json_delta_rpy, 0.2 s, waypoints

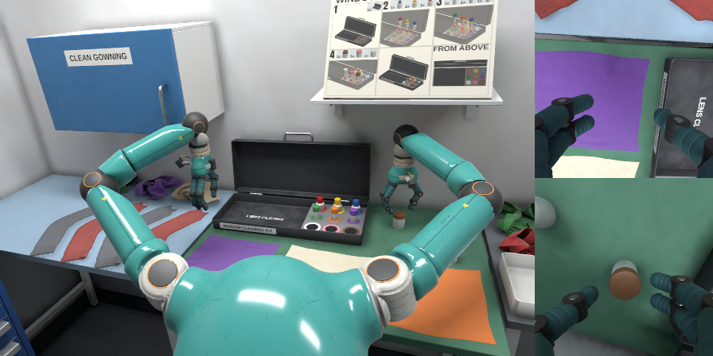R 580 -349 73, 0 1 -100, -21 98 1, 51, tips 0 -34 145, 12 34 146, -12 34 146. L 472 237 168, 0 0 -100, 98 -22 0, 59, tips 0 39 145, 12 -38 147, -12 -37 146. Base. Camera -530 -111 698, 90 14 -42, 12 -99 -8

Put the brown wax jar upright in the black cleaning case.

{"right": {"position": {"x": 0.0, "y": 0.0, "z": -13.0}, "grip": 0.34, "thumb": {"thumb_x": 0.0, "thumb_y": 6.0, "thumb_z": -1.0}, "index": {"index_x": 0.0, "index_y": -5.0, "index_z": 0.0}, "middle": {"middle_x": 0.0, "middle_y": -5.0, "middle_z": 0.0}}, "left": {"position": {"x": 0.1, "y": 0.0, "z": 0.0}, "thumb": {"thumb_x": 0.0, "thumb_y": 0.3, "thumb_z": 0.0}, "index": {"index_x": 0.0, "index_y": 0.4, "index_z": 0.1}, "middle": {"middle_x": 0.0, "middle_y": 0.2, "middle_z": 0.1}}}
